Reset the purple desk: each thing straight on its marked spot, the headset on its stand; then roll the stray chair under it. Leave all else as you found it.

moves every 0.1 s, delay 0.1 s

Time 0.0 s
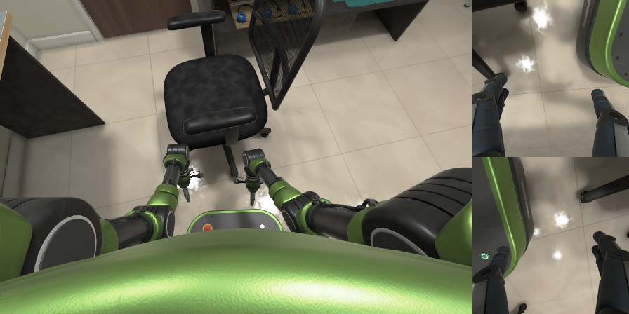C569 R520762309500600500496500600126t500425646i512574647m488574647e548652265 L445757312500600500504500400126t500575645i512426647m488426647e446653258 E498569

hold
L500499500 E508496
E528487
E557473
R500499499 E590458
E619444
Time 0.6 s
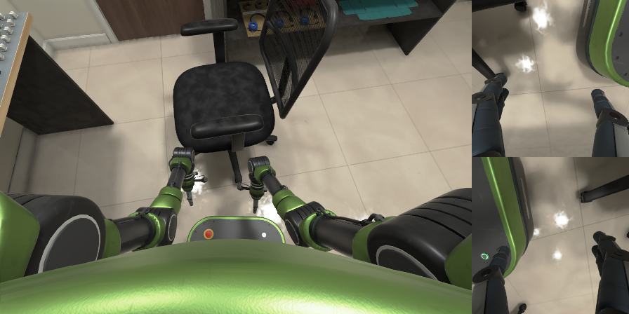C566 R527763306500600500505500600126t500425646i512574647m488574647e551653261 L452757317500600500495500400126t500575645i512426647m488426647e448654262 E503566

E642433
E657426
E662424
E657427
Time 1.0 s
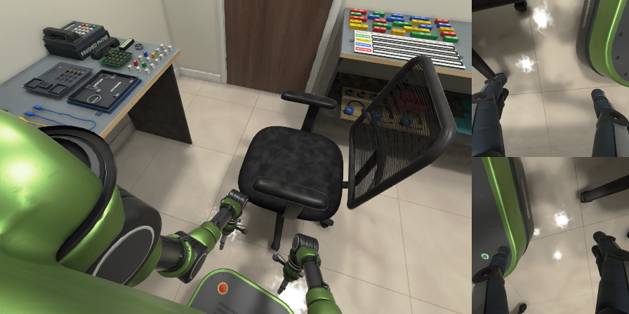C550 R564768273500600500563500578126t500425646i512574647m488574647e557659222 L510763326500600500438500422126t500575645i512426647m488426647e475660284 E539549

E642434
E618445
E587459
E552475
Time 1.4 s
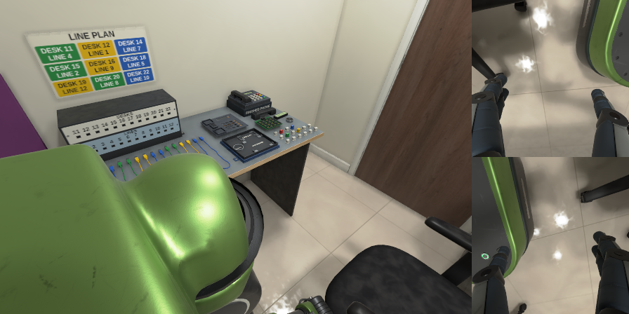C535 R578774233500600500593500535126t500425646i512574647m488574647e546664192 L558769306500600500407500464126t500575645i512426647m488426647e507665288 E570535

hold
hold
hold
hold
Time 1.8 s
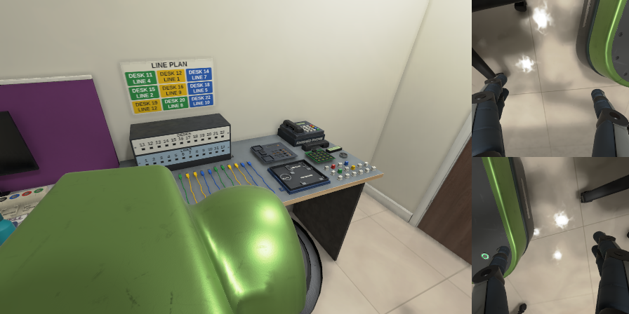C530 R578776219500600500598500518126t500425646i512574647m488574647e539666185 L571771294500600500402500481126t500575645i512426647m488426647e518667285 E580530

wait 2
E499501
E486505
E461513
E429524
E396535
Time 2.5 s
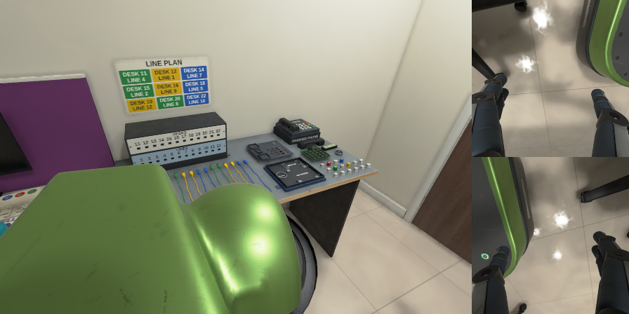C531 R578775222500600500597500523126t500425646i512574647m488574647e541666187 L568770297500600500403500477126t500575645i512426647m488426647e515667286 E577531

E369544
E349551
E340554
E341554
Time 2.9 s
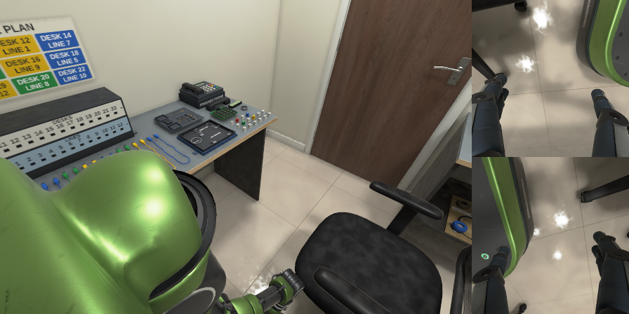C541 R571771260500600500576500566126t500425646i512574647m488574647e555662211 L527766321500600500425500434126t500575645i512426647m488426647e486663286 E549540

E352550
E372543
E401533
E436522
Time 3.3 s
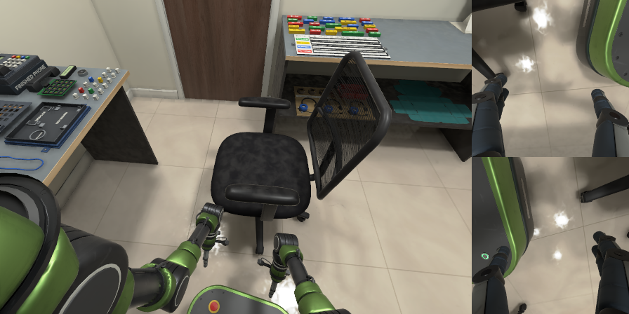C554 R535766299500600500516500599126t500425646i512574647m488574647e554657251 L462761318500600500484500401126t500575645i512426647m488426647e452658265 E509554

hold
hold
hold
hold
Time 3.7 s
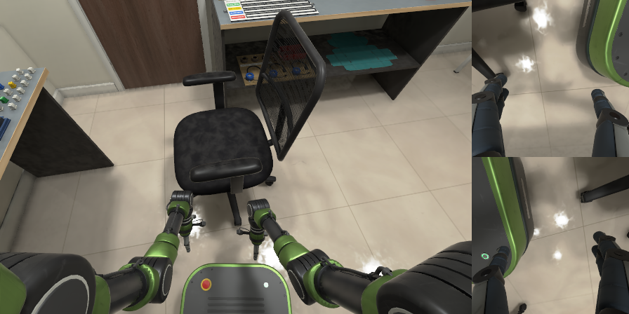C557 R523765305500600500500500600126t500425646i512574647m488574647e549656260 L448760312500600500500500400126t500575645i512426647m488426647e447657257 E500557

hold
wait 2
B498500503
B493501510
B487502519
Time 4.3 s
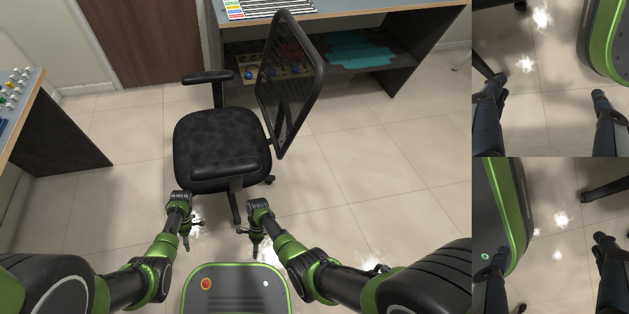C558 R522765304500600499500501600126t500425646i512574647m488574647e549656260 L447760311500600500501500400126t500575645i512426647m488426647e446657256 E500557

B480503528
B473504537
B467505546
B462505554
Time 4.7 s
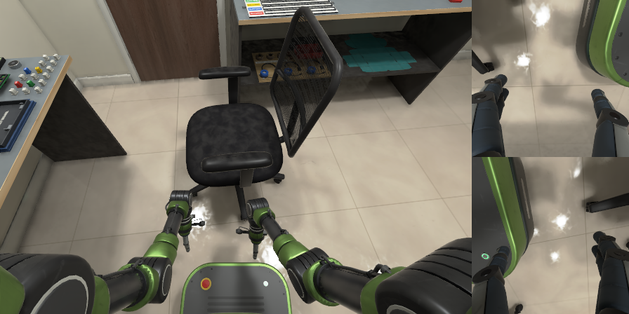C557 R523765304500600499500501600126t500425646i512574647m488574647e549656260 L448760311500600500501500400126t500575645i512426647m488426647e446657256 E500557

B458505561
B453506567
B449506573
B445506578
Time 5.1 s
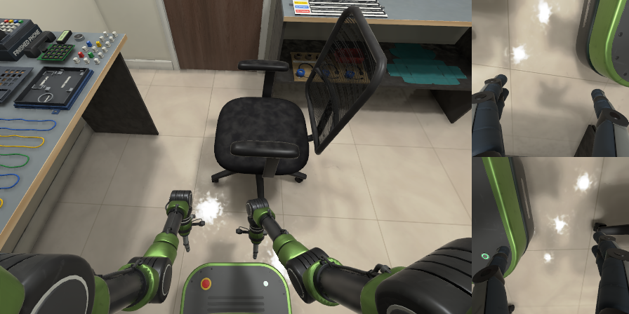C557 R523765304500600499500501600126t500425646i512574647m488574647e551656261 L448760311500600500501500400126t500575645i512426647m488426647e448657261 E500557

B443506581
B441506583
B440506585
B440506586
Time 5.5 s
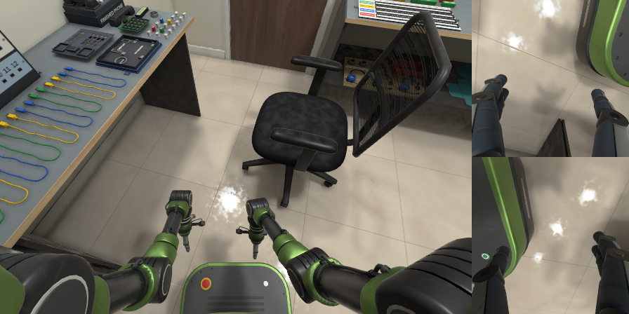C557 R523765305500600499500501600126t500425646i512574647m488574647e550656260 L448760311500600500501500400126t500575645i512426647m488426647e447657257 E500557

B441506585
B442505584
B443505581
B446506577
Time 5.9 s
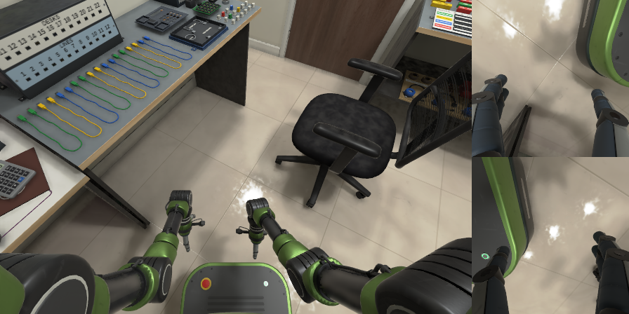C557 R523765305500600500500500600126t500425646i512574647m488574647e551656262 L448760311500600500501500400126t500575645i512426647m488426647e449657262 E500557

B449506572
B453506567
B458505561
B463505553
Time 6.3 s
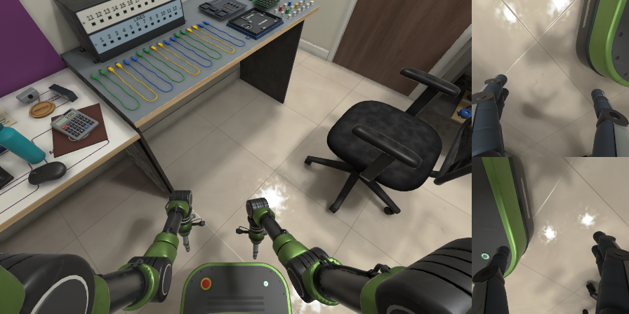C557 R523765305500600500500500600126t500425646i512574647m488574647e551656262 L448760312500600500501500400126t500575645i512426647m488426647e448657261 E500557

B469504545
B474504537
B481503528
B487502518
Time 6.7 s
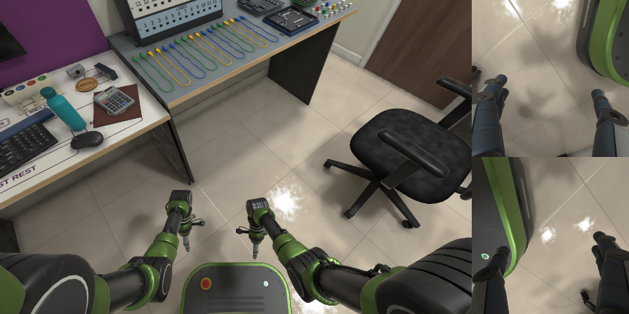C557 R523765305500600500500500600126t500425646i512574647m488574647e550656262 L448760312500600500501500400126t500575645i512426647m488426647e447657259 E500557

B494501509
hold
hold
hold
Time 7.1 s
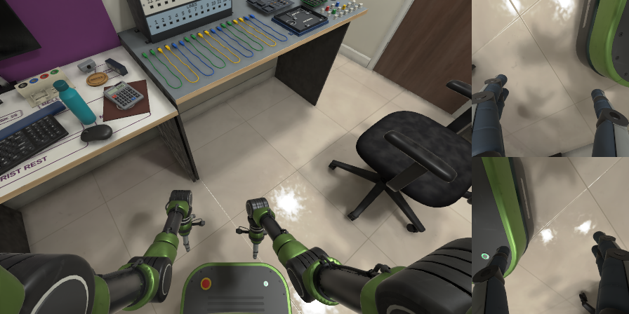C557 R523765305500600499500501600126t500425646i512574647m488574647e549656260 L448760311500600500501500400126t500575645i512426647m488426647e447657257 E500557

hold
hold
B501503504
B503512512
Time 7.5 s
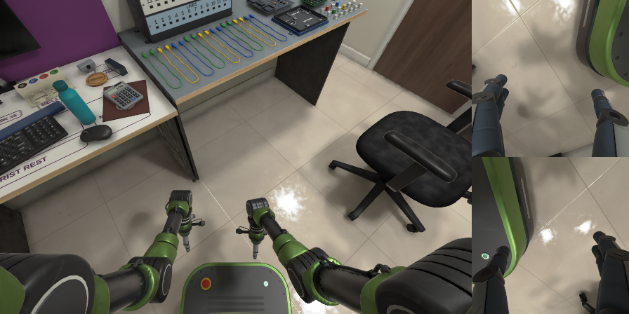C557 R523765305500600500500500600126t500425646i512574647m488574647e549656260 L448760311500600500501500400126t500575645i512426647m488426647e447657257 E500557

B506523524
B508534536
B510544547
B512552555
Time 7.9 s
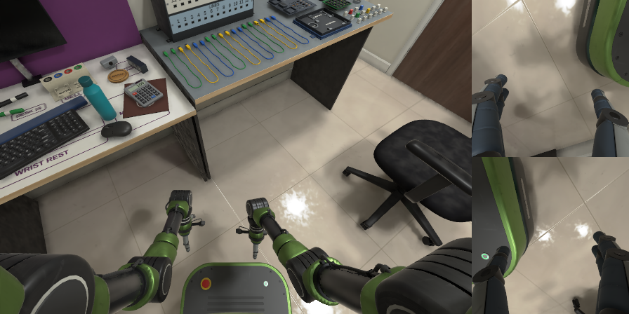C557 R522765305500600500500500600126t500425646i512574647m488574647e551656259 L447760311500600500501500400126t500575645i512426647m488426647e449657258 E500557

B513559562
B514564567
B514567571
B514568573
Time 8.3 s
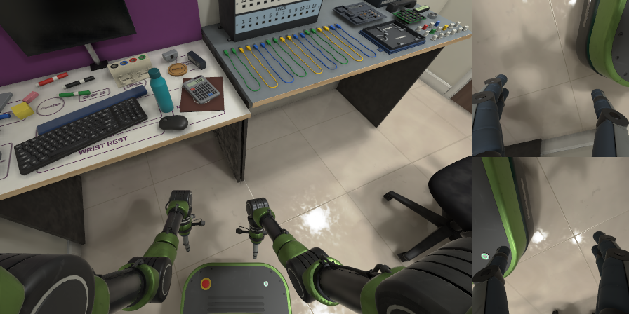C557 R522765305500600499500501600126t500425646i512574647m488574647e553656258 L447760311500600500501500400126t500575645i512426647m488426647e450657257 E500557

B513568573
B513566570
B513561565
B512554558
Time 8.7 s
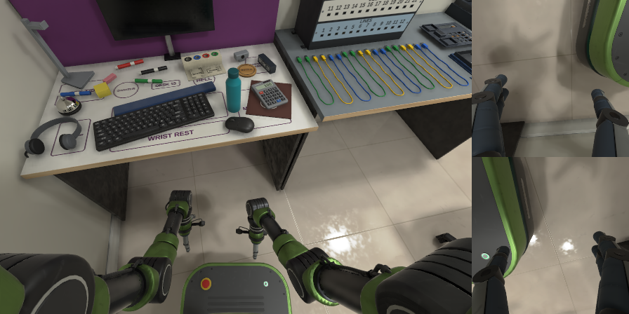C557 R523765304500600499500501600126t500425646i512574647m488574647e554656258 L448760311500600500501500400126t500575645i512426647m488426647e451657257 E500557

B511547550
B509538540
B507527530
B504516518
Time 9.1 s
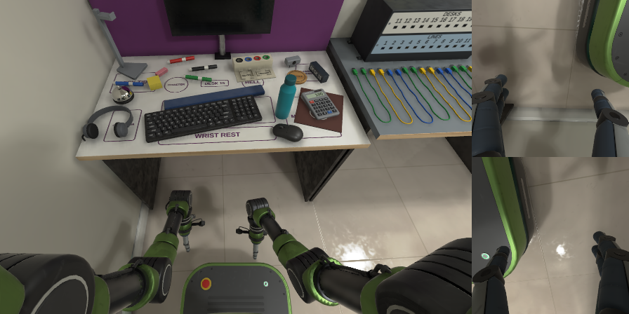C557 R524765304500600499500501600126t500425646i512574647m488574647e551656260 L449760311501600500501500400126t500575645i512426647m488426647e448657257 E500557

hold
hold
hold
hold
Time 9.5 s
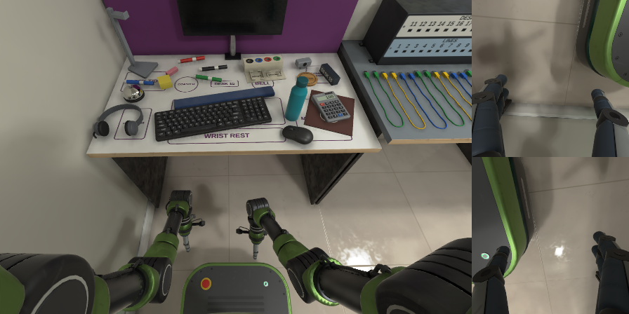C557 R522765305500600500500500600126t500425646i512574647m488574647e549656260 L447760311500600500501500400126t500575645i512426647m488426647e446657257 E500557

hold
hold
hold
hold
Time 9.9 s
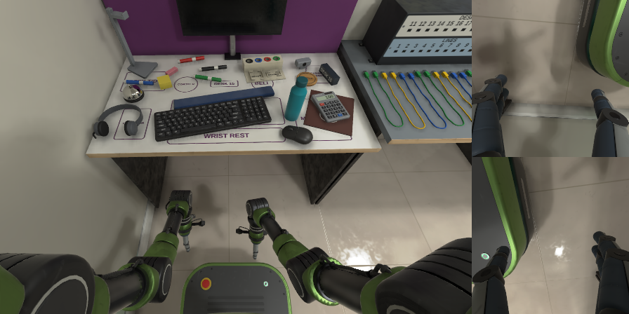C557 R523765305500600500500500600126t500425646i512574647m488574647e549656260 L448760311500600500501500400126t500575645i512426647m488426647e447657257 E500557

hold
R500496500e500496501 L500496500e500496501
R500491500e500491501 L500491500e500491501
R500484500e500484501 L500484500e500484501
R500478499e500479500 L500478499e500479500
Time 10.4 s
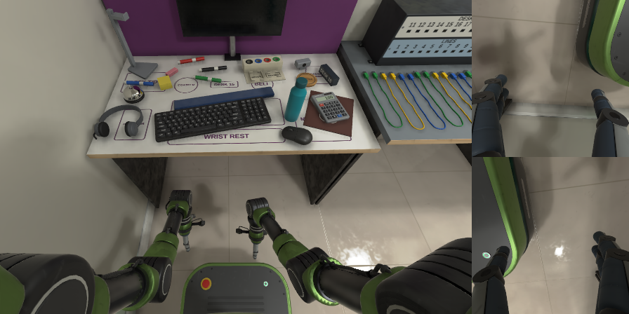C557 R523765305500600500500500600126t500425646i512574647m488574647e549656260 L448760311500600500501500400126t500575645i512426647m488426647e447657257 E500557

R500472499e501476498 L500472499e500476498
R500468499e502475495 L500467499e500475496
R500469499e501475497 L500469500e500474498
R500472499e500474499 L500472499e500474500
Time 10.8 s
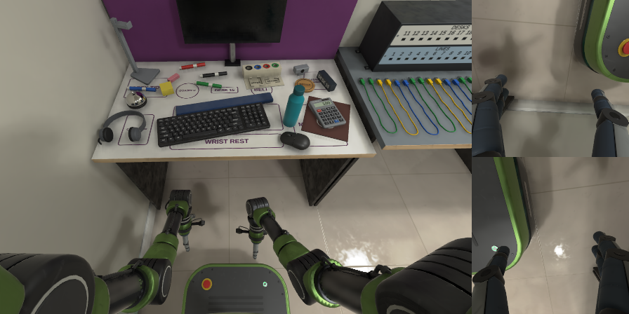C557 R523764305500600500500500600126t500425646i512574647m488574647e550657259 L448759311500600500501500400126t500575645i512426647m488426647e447658256 E500557

R500474500e500474501 L500474500e500474501
R500474500e500474501 L500474500e500474500
R501475500e500474501 L500475500e500474501
R501474499e500474501 L500474499e500474501
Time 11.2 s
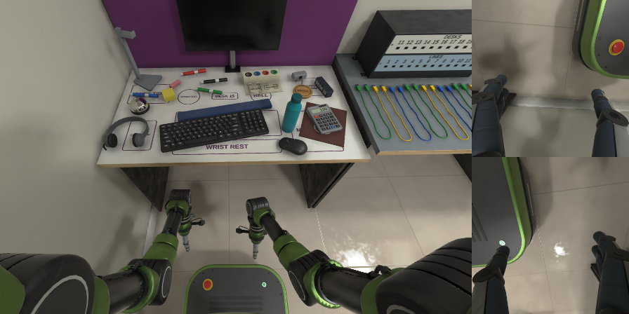C557 R523763305500600500500500600126t500425646i512574647m488574647e550657259 L447758311500600500501500400126t500575645i512426647m488426647e447658256 E500557

R500473499e500474501 L500473499e500474500
R500474500e499474501 L501474500e500474501
R500474500e500474501 L501474499e500474501
R500474500e500474501 L500474499e500474501
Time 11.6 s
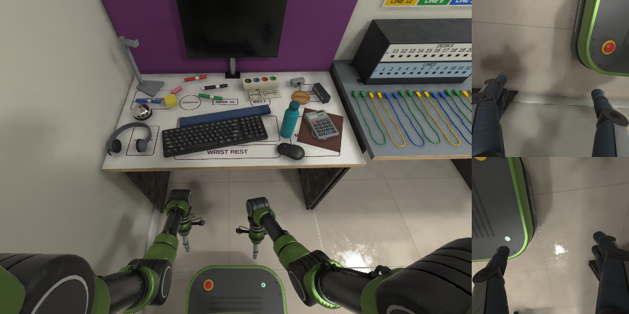C557 R523763305500600500500500600126t500425646i512574647m488574647e550656259 L448759311500600500501500400126t500575645i512426647m488426647e447657256 E500557

R500473499e500474500 L500473500e500474500
R500474499e500474501 L500474500e500474501
R500475499e499474502 L500475500e500474502
R500475500e499474502 L500475499e500474502
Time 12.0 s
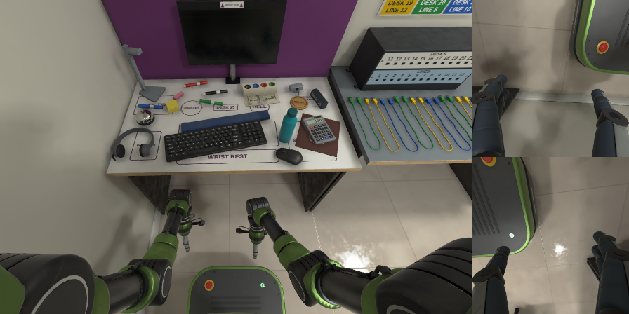C557 R523763305500600500500500600126t500425646i512574647m488574647e550657259 L448758311500600500501500400126t500575645i512426647m488426647e447658256 E500557

R500474500e500474501 L500474499e500474501
R500474500e500474501 L500473499e500474500
R500474499e500474501 L500474499e500474501
R500478499e498473504 L500477500e500473504
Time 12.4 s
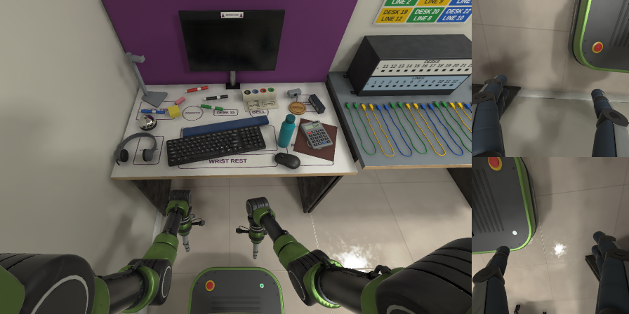C557 R523764305500600500500500600126t500425646i512574647m488574647e550657259 L448759311500600500501500400126t500575645i512426647m488426647e447658256 E500557

R500483499e498476506 L500483500e500476506
R500489500e498484505 L500489500e500484505
R501495499
hold
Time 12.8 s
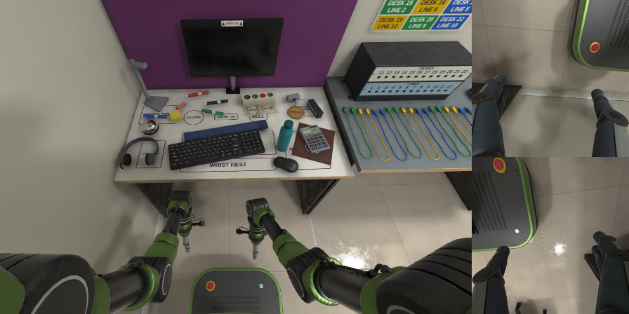C557 R523765305500600500500500600126t500425646i512574647m488574647e549656260 L447760311500600500501500400126t500575645i512426647m488426647e447657257 E500557

hold
hold
R499490504501507503500t500504500i500496500m500496500 L501497499506500500500t500496500i500504500m500504500
R498479510503515507500t500512500i500488500m500488500 L502491499511500500500t500488500i500512500m500512500
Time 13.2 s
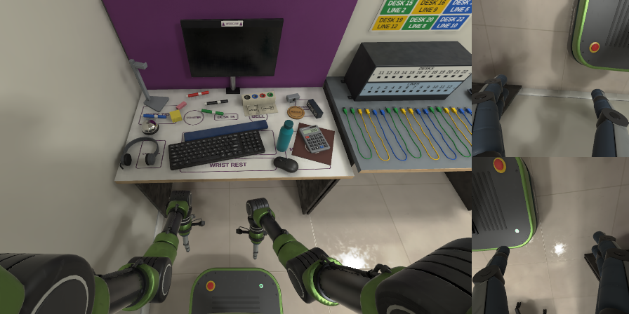C557 R523765305499600500501500600126t500426646i512573647m488573647e550656260 L448760311500600501501501400126t500574646i512427647m488427647e447657256 E500557

R496460519505524511500 L506475502515500499500t500488500i500512500m500512500
R494444527507529514500t500511499i500490499m500490499 L511457508515498499500t500490500i500510500m500510500
R493432535508532516500t500502500i500499500m500499500 L518442519513486497500t500494501i500504501m500504501
R493428539508532516500t500511501i500492501m500492501 L524436529509471494500t500498500i500502500m500502500
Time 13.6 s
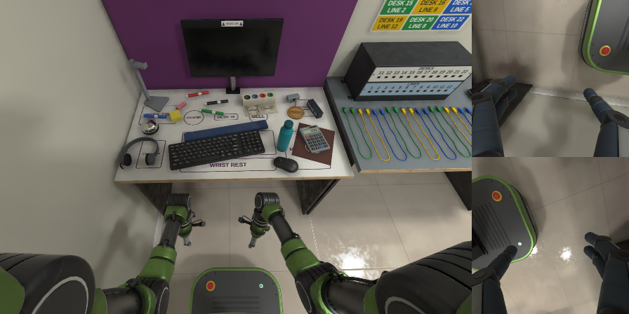C557 R521751312488599507528496596104t500439646i512560647m488560647e554657252 L450751314501599516502516401104t500561646i512440647m488440647e446658245 E500557

R494427542508531516500t500502500i500499500m500499500 L528434538505456490500t500494501i500505501m500505501
R495428544509531516500t500511501i500491501m500491501 L528435542502448487500t500486501i500511501m500511501
R497430547510530516500t500499499i500499499m500499499 L527435544500444486500t500499500i500500499m500500499
R499432551510529515500t500505500i500496500m500496500 L524434544498443486500t500505499
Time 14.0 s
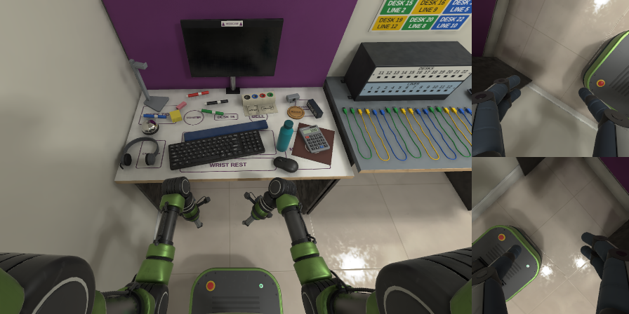C557 R518723329474593526565497576090t500447646i512554647m488554647e557658243 L460726329501597523559519421087t500552647i512447648m488447648e446658244 E500557

R500437556509524512500t500496499i500502499m500502499 L521432543495445486500
R500442562507517509500 L518431543493448487500t500504499
R496451568504510505500 L514431543491454490500
R489459573 L511433541490461493500
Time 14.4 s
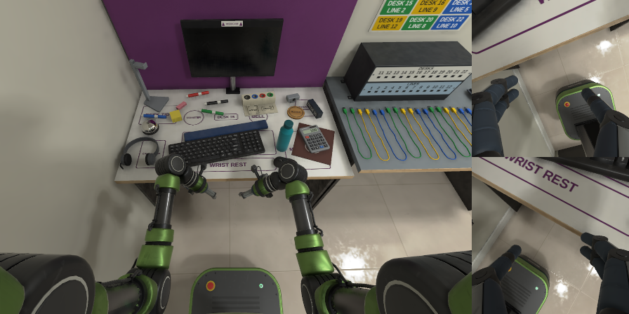C557 R518703351471587540581500558095t500444646i512555647m488555647e556658253 L466702344502598517596503471100t500559646i512442646m488442646e447657254 E500557

R481467575t500499500i500501500m500501500 L507442534487474498500
R473472576 L505455525485487501500
R468477574 L502473514488496502500
R465480570
